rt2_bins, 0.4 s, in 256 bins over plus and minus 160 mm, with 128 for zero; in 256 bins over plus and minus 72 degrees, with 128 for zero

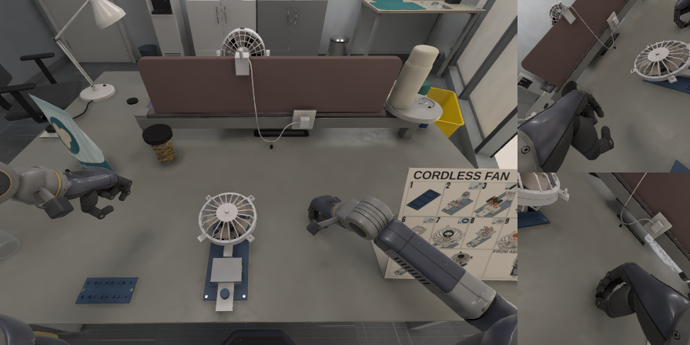R 451 -178 15, 0 0 -100, 96 27 0, 5, tips 15 36 124, 24 60 126, 6 54 126, -10 40 66, -22 39 60. L 409 338 173, 1 0 -100, -90 43 0, 9, tips 18 -30 106, 18 -65 108, 7 -43 74, -10 -40 66, -21 -39 60. Base. Head 0 48. Camera 111 1 622, 67 0 -74, 0 -100 0

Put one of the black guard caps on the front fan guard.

0 129 129 137 128 128 128 255 128 131 127 127 126 127 128 126 127 128 128 125 129 129 124 128 128 128 128 128 128 229 128 128 128 128 128 128 128 128 128 128 128 128 128 128 128 128 128 128 128 128
